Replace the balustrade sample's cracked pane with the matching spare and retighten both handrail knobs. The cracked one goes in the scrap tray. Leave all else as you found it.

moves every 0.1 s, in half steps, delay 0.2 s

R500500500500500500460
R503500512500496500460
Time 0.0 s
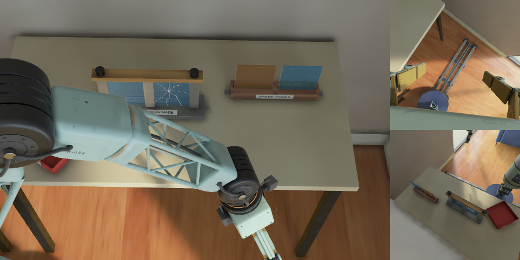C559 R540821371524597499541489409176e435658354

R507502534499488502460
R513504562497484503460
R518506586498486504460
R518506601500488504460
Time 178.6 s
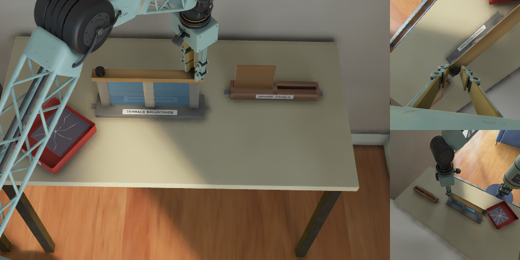C559 R502847519500600500431500572038e441700439

R500500500500420500500
R500500500500420500500
R500500500498418499500
R500502500498418499500
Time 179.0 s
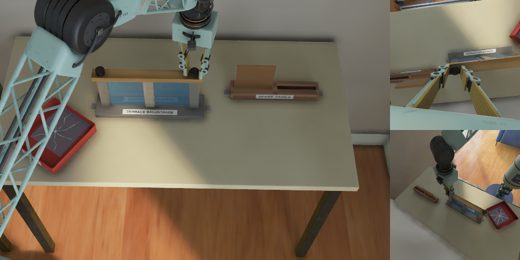C559 R502846519500600500402500519038e441700439

R500502500500420500500
R500500500500420500500
R500498500500420500500
R500500500500420500500
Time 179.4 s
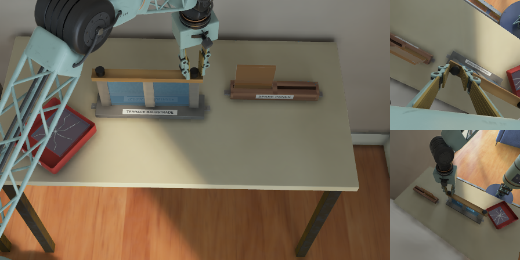C559 R502847519500600500409500458038e441701439

R500500500500418500500
R500500500500418500500
R500500500500420500500
R500500500500420500500
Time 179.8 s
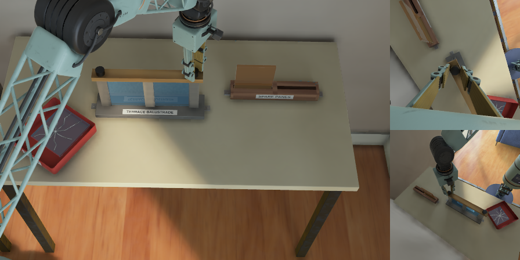C559 R502847519500600500451500413038e441701439

R500500500500420500500
R500500500500420500500
R500500500500420500500
R500500500500420500500
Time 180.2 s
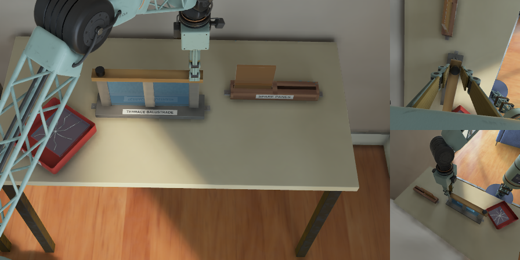C559 R502847519500600500503500400038e441700439

R500500500500424500486
R500500500500450500500
hold
R500500500500498500500
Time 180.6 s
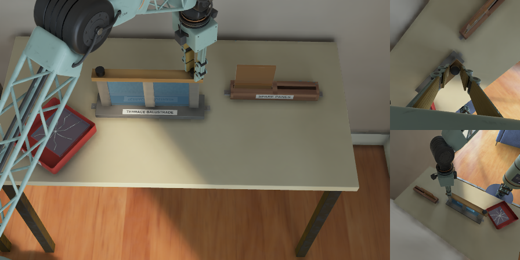C559 R502847519500600500563500422038e441700439

hold
hold
R500500500500500500493
hold
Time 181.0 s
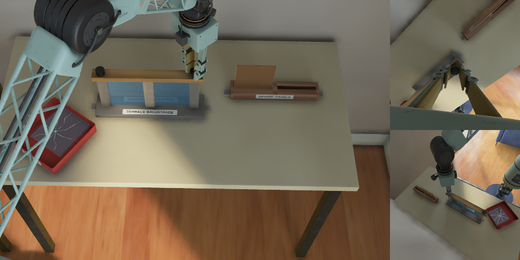C559 R502847519500600500566500425029e441700439

hold
hold
R500500500500534500500
R500500500500570500500
R500500500500582500500
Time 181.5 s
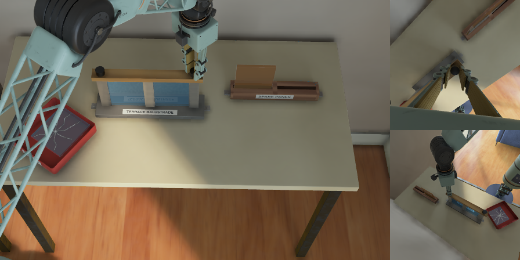C559 R502847519500600500563500423028e441700439

R500500500500580500500
R500500500500580500500
R500500500500580500500
R500500500500582500500
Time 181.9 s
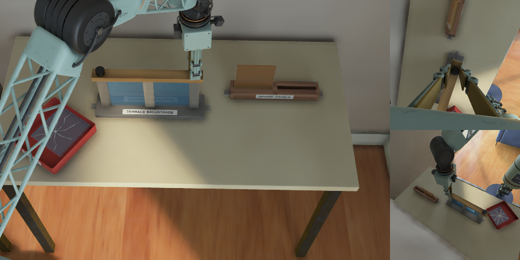C559 R502847519500600500507500400028e441701439

R500500500500582500500
R500500500500580500500
R500500500500580500500
R500500500500580500500
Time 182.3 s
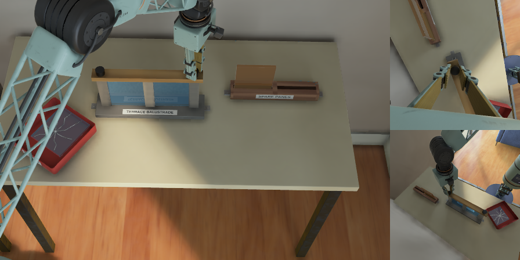C559 R502847519500600500447500415028e441701439

R500500500500580500500
R500500500500582500500
R500500500500582500500
R500500500501580498500
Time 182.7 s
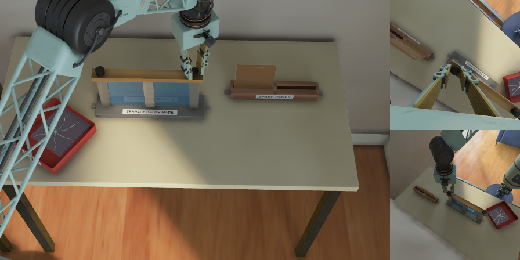C559 R502847519500600500408500461028e442701439

R500500500501580498500
R500500500500580500500
R500500500500582500500
R500500500501582498500
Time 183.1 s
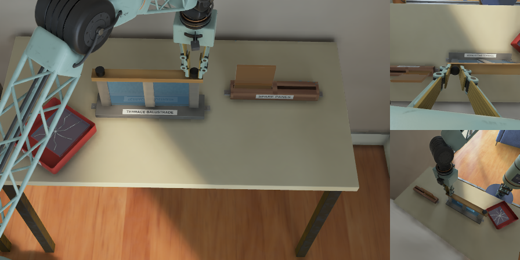C559 R502847519500600500402500522028e442701439

R500500500500580500500
R500500500500580500500
R500500500500580500500
R500500500500580500500
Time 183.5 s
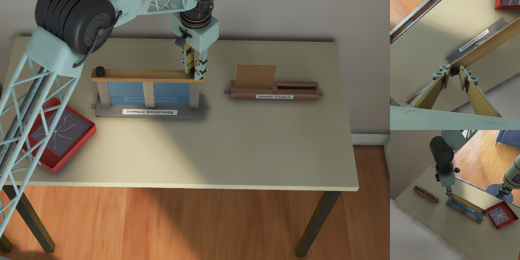C559 R502847519500600500433500575028e442701439

R500500500500580500500
R500500500500582500500
R500500500500582500500
R500500500500580500500
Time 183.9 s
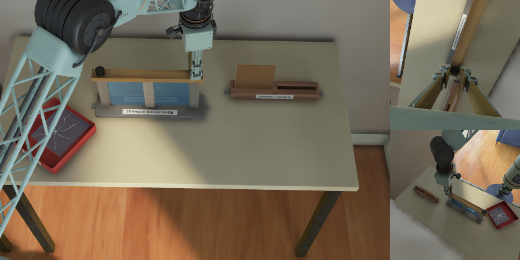C559 R502847519500600500489500599028e442700439

R500500500500580500500
R500500500500580500500
R500500500500580500500
R500500500500582500500
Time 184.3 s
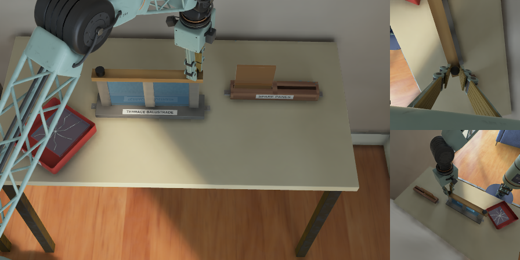C559 R502847519500600500549500587028e441700439

R500500500500582500500
R500500500500580500500
R500500500500580500500
R500500500500580500500
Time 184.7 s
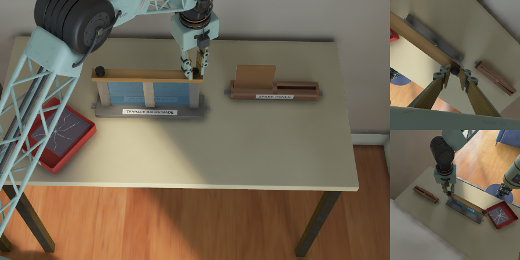C559 R502847519500600500591500542028e441700439

R500500500500580500500
R500500500500582500500
R500500500500572500500
R500500500500540500500
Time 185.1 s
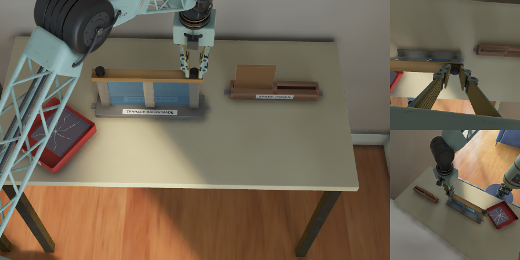C559 R502847519501600500598499482028e441700439

hold
hold
R500500500500500500510
R500500500500500500509
hold
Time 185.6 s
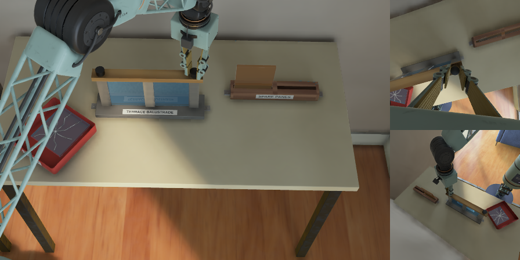C559 R502847519501600500591499458028e441701439

hold
R500500500500498500500
R500500500500474500500
R500500500500442500500
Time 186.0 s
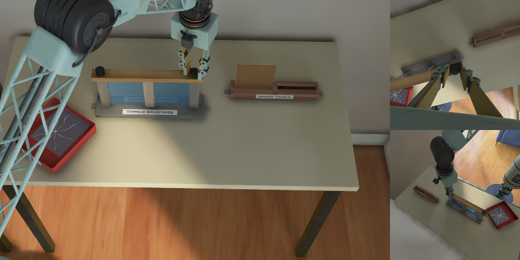C559 R502847519501600500591499458038e441701439

R500500500499424502500
R500500500499420502500
R500502500500420500500
R500500500500420500500
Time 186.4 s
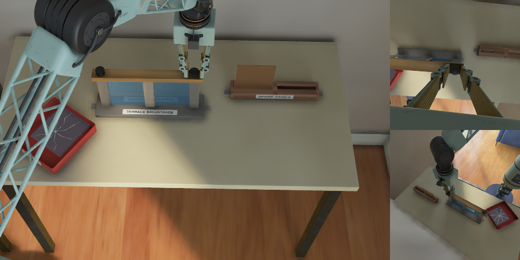C559 R502847519500600500600500501038e441701439

R500500500500418500500
R500500500500418500500
R500500500500420500500
R500500500500420500500
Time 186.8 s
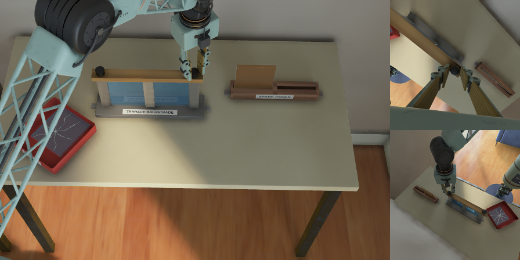C559 R502847519500600500581500559038e441701439

R500500500500420500500
R500500500500418500500
R500500500500418500500
R500500500499420502500
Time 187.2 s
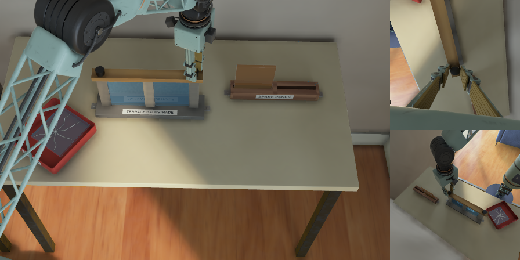C559 R502847519500600500532500595038e441700439

R500500500499420502500
R500500500500420500500
R500500500500420500500
R500498500500420500500
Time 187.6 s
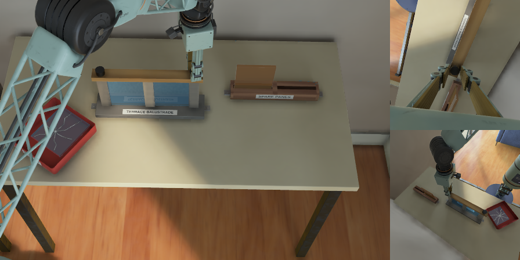C559 R502847519500600500470500596038e442701439

R500502500500420500500
R500500500500420500500
R500500500500418500500
R500500500500418500500
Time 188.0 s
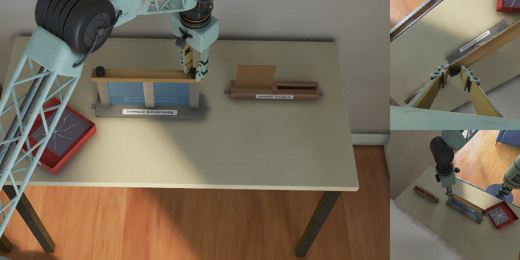C559 R502847519500600500421500561038e442701439

R500500500500420500500
R500500500500420500500
R500500500500420500500
R500500500500420500500
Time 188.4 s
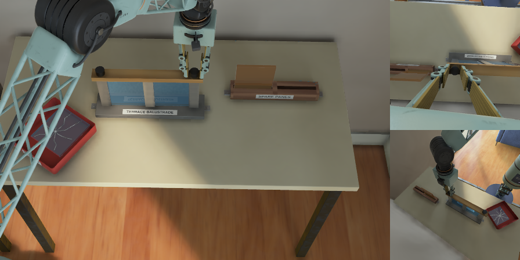C559 R502847519500600500400500503038e442701439

R500500500500418500500
R500500500500418500500
R500500500500420500500
R500500500500420500500
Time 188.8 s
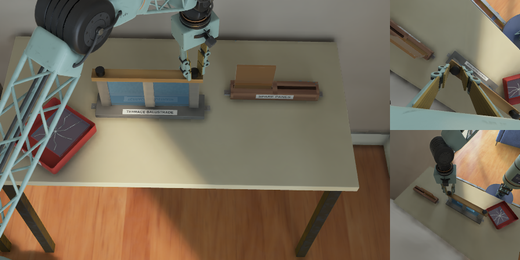C559 R502847519500600500417500444038e442701439

R500500500500420500500
R500500500500420500500
R500500500500420500500
R500500500500418500500
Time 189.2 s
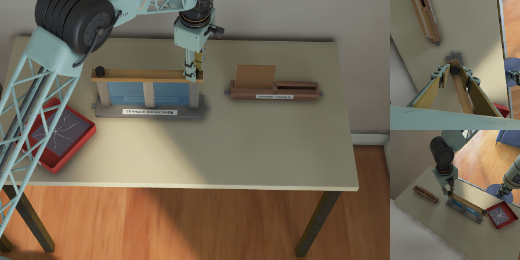C559 R502847519500600500465500406038e441701439

R500500500500418500500
R500500500500420500500
R500500500500420500500
R500500500500424500486
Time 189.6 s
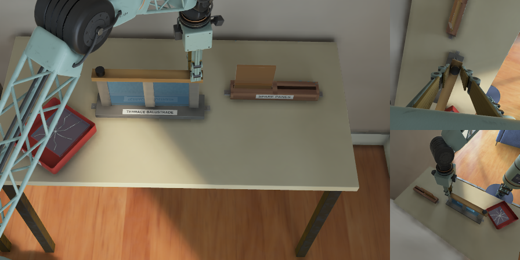C559 R502847519500600500526500403038e441701439

R500500500500450500500
hold
hold
hold
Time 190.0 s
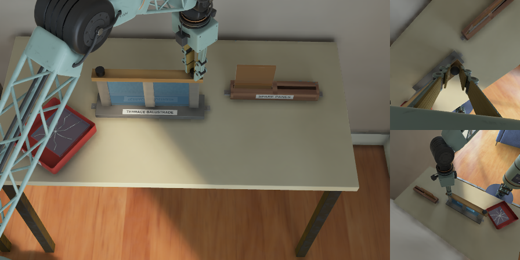C559 R502847519500600500566500425029e441701439

R500500500500500500493
hold
hold
R500500500500536500500
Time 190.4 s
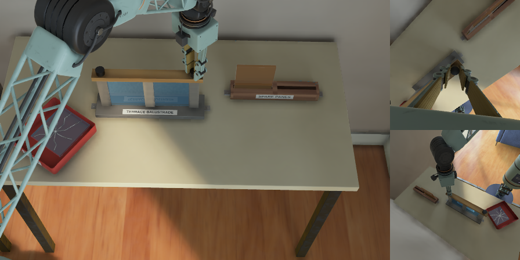C559 R502847519500600500566500425028e441701439

R500500500500570500500
R500500500500580500500
R500500500500580500500
R500500500500580500500
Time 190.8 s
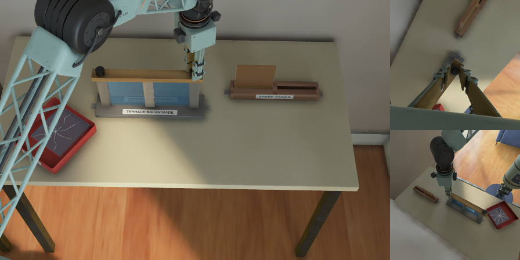C559 R502847519500600500537500407028e441701439

R500500500500580500500
R500500500500580500500
R500500500500582500500
R500500500500582500500
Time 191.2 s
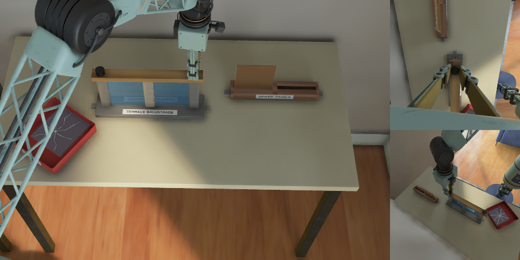C559 R502847519500600500477500403028e442701439

R500500500500580500500
R500500500500580500500
R500500500500580500500
R500500500500582500500
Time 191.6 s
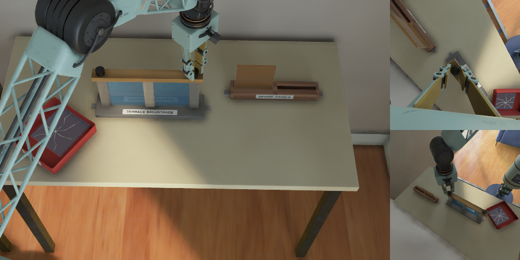C559 R502847519500600500424500435028e442701439

R500500500500582500500
R500500500500580500500
R500500500500580500500
R500500500500582500500
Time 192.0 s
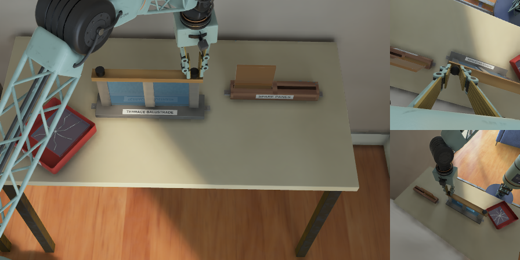C559 R502847519500600500400500491028e442701439

R500500500500580500500
R500500500500580500500
R500500500500580500500
R500500500500582500500
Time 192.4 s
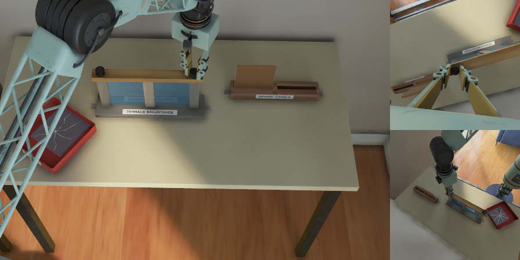C559 R502847519500600500414500550028e442701439

R500500500500582500500
R500500500498580499500
R500500500498580499500
R500500500500580500500
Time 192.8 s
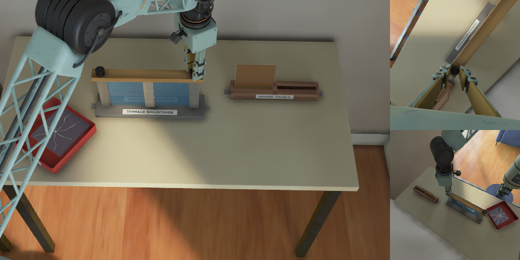C559 R502847519500600500460500591028e442701439

R500500500500580500500
R500500500500582500500
R500500500500582500500
R500500500500580500500
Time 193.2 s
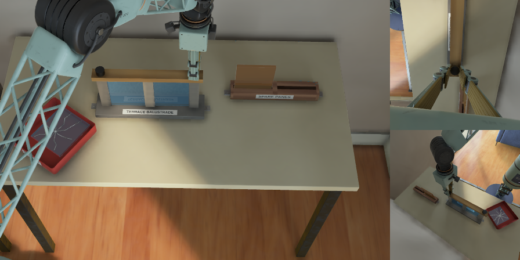C559 R502847519500600500520500598028e442701439

R500500500500580500500
R500500500500582500500
R500500500500582500500
R500500500500580500500
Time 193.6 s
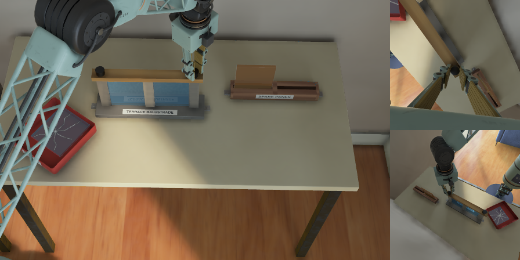C559 R502847519500600500573500568028e442701439

R500500500500580500500
R500500500500580500500
R500500500500582500500
R500500500500582500500
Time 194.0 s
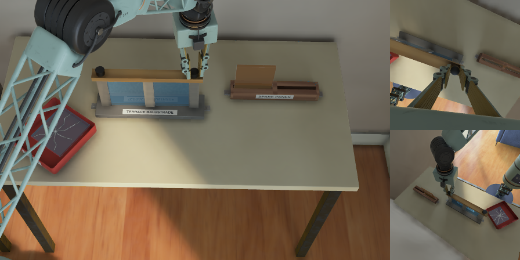C559 R502847519500600500599500513028e441701439

R500500500500570500500
R500500500500538500500
R500500500500512500500
hold
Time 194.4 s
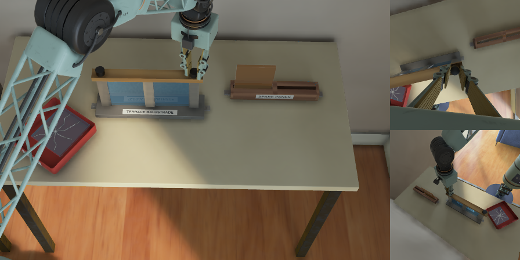C559 R502847519500600500591500459028e441701439

hold
R500500500500500500510
R500500500500500500509
hold
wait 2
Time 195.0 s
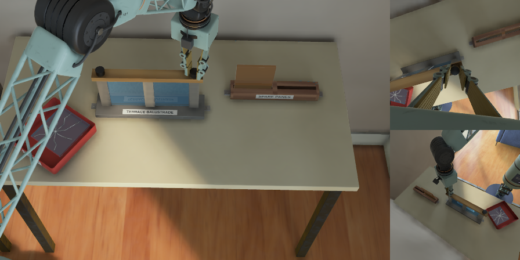C559 R502847519500600500590500457030e441701439

hold
R500500500500490500500
R500500500500458500500
R500500500500430500500
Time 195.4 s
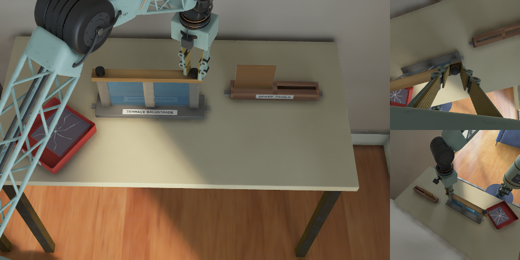C559 R502847519500600500591500458038e441701439

R500500500500420500500
R500500500500420500500
R500500500500418500500
R500500500500418500500
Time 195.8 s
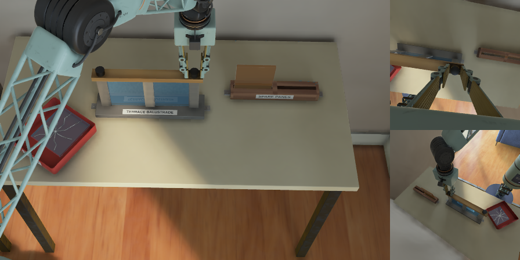C559 R502847519500600500600500508038e441701439

R500500500500420500500
R500500500500420500500
R500500500500420500500
R500500500500420500500
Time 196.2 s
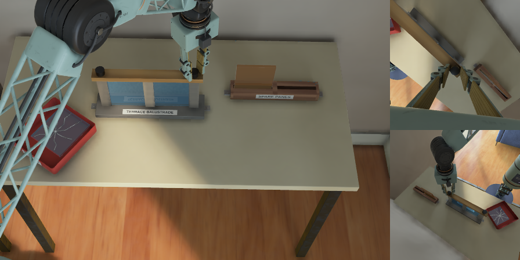C559 R502847519500600500576500565038e441700439

R500500500498418499500
R500500500498420499500
R500500500500420500500
R500500500500420500500
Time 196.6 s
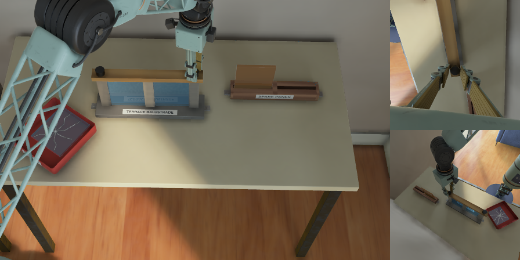C559 R502847519500600500524500597038e441700439

R500500500500420500500
R500500500499418502500
R500500500500418500500
R500500500500420500500
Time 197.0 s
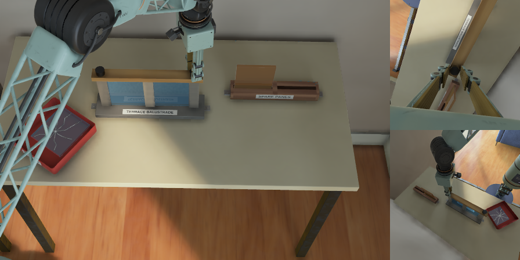C559 R502847519500600500463500593038e441700439

R500500500500420500500
R502500501500420500500
R500500500500420500500
R498500499500420500500
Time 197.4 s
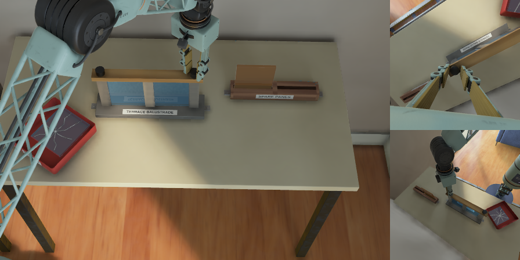C559 R502847519500600500416500554038e442701439

R500500500500420500500
R500500500500418500500
R500500500500418500500
R500500500500420500500
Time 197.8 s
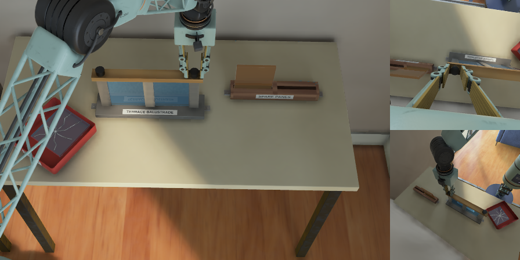C559 R502847519500600500400500496038e442701439

R500500500500420500500
R500500500500420500500
R500500500500420500500
R500500500500418500500
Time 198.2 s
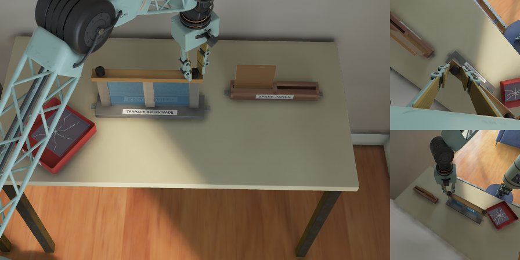C559 R502847519500600500421500438038e442701439

R500498500500418500500
R500498500500420500500
R500500500500420500500
R500500500500420500500
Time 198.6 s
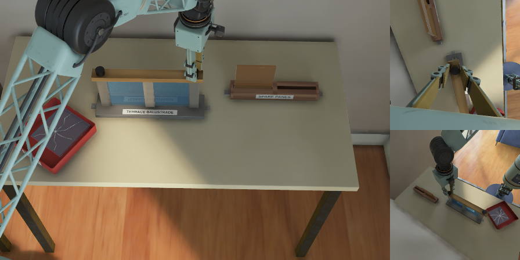C559 R502847519500600500472500404038e442701439

R500500500500428500486
R500500500500456500500
hold
hold
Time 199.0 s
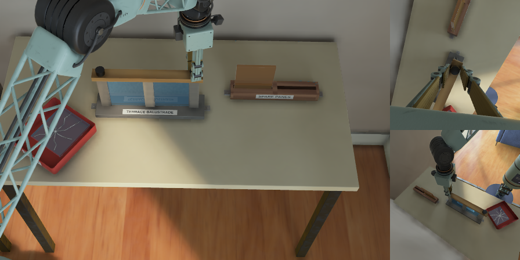C559 R502847519500600500527500404038e442701439

hold
hold
R500500500500500500493
R500500500500500500504
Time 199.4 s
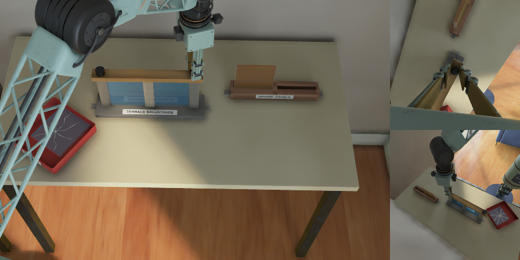C559 R502847519500600500529500404029e442701439

hold
hold
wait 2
R500500500500536500500
R500500500500570500500
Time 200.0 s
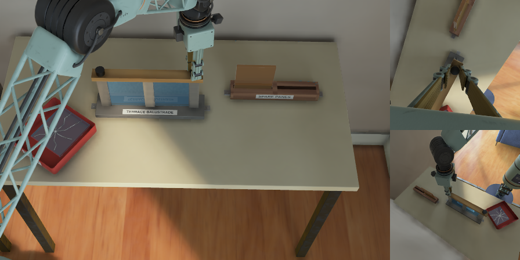C559 R502847519500600500529500404028e442701439

R500500500500580500500
R500500500500580500500
R500500500501580498500
R500500500501580498500
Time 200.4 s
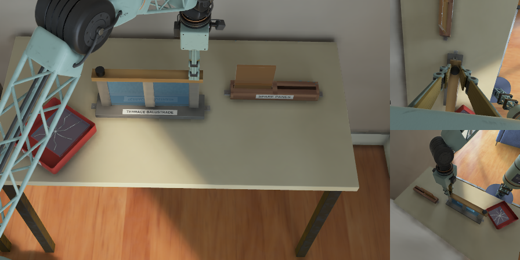C559 R502847519500600500488500401028e442701439

R500500500500582500500
R500500500502582501500
R500500500500580500500
R500500500500580500500
